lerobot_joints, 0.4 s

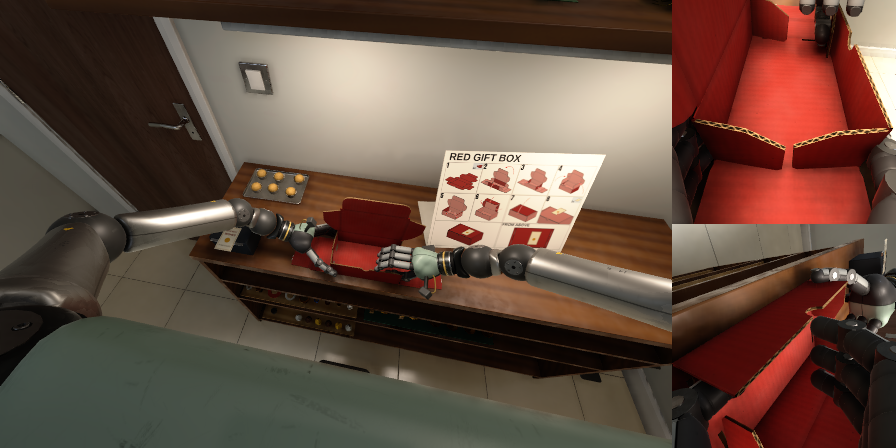R joints 64 53 -106 101 -16 20 49, 451 -65 57, 3 84 -53, 10 53 84, 39, tips 0 -29 145, 23 28 147, 0 28 146, -23 28 146. L joints 48 48 -84 84 -28 34 121, 492 84 32, 2 -90 -43, -100 -1 -1, 116, tips 0 72 145, 23 -63 148, 0 -61 148, -23 -62 147. Torso joints 842. Base. Head 11 55. Camera 125 14 708, 56 11 -82, 19 -98 0
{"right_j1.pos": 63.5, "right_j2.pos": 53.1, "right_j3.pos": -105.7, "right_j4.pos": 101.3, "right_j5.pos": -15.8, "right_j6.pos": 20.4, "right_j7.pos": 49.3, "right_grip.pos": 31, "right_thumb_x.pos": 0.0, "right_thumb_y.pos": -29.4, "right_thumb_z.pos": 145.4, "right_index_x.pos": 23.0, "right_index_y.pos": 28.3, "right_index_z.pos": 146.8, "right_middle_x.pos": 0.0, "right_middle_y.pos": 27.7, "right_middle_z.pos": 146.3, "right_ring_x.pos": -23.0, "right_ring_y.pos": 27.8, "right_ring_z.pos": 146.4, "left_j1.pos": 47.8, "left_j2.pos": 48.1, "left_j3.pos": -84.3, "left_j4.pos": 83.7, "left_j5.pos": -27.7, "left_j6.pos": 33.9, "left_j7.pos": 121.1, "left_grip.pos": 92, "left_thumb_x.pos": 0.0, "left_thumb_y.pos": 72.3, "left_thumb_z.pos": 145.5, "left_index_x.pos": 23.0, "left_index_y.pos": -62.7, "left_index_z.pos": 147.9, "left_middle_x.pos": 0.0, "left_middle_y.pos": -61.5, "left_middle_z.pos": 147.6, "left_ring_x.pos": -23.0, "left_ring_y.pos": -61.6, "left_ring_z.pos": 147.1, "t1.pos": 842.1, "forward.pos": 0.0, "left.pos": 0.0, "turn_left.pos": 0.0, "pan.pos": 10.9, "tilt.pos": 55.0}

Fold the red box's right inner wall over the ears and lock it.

{"right_j1.pos": 63.4, "right_j2.pos": 64.1, "right_j3.pos": -104.4, "right_j4.pos": 103.6, "right_j5.pos": -16.2, "right_j6.pos": 18.3, "right_j7.pos": 47.0, "right_grip.pos": 31, "right_thumb_x.pos": 0.0, "right_thumb_y.pos": -29.3, "right_thumb_z.pos": 144.6, "right_index_x.pos": 23.0, "right_index_y.pos": 28.4, "right_index_z.pos": 146.6, "right_middle_x.pos": 0.0, "right_middle_y.pos": 27.8, "right_middle_z.pos": 146.2, "right_ring_x.pos": -23.0, "right_ring_y.pos": 27.9, "right_ring_z.pos": 146.3, "left_j1.pos": 47.7, "left_j2.pos": 48.1, "left_j3.pos": -84.2, "left_j4.pos": 83.5, "left_j5.pos": -27.8, "left_j6.pos": 33.8, "left_j7.pos": 121.5, "left_grip.pos": 80, "left_thumb_x.pos": 0.0, "left_thumb_y.pos": 60.4, "left_thumb_z.pos": 149.1, "left_index_x.pos": 23.0, "left_index_y.pos": -61.6, "left_index_z.pos": 148.1, "left_middle_x.pos": 0.0, "left_middle_y.pos": -51.5, "left_middle_z.pos": 148.6, "left_ring_x.pos": -23.0, "left_ring_y.pos": -49.6, "left_ring_z.pos": 148.6, "t1.pos": 842.0, "forward.pos": 0.0, "left.pos": -0.1, "turn_left.pos": 0.0, "pan.pos": 10.8, "tilt.pos": 54.8}
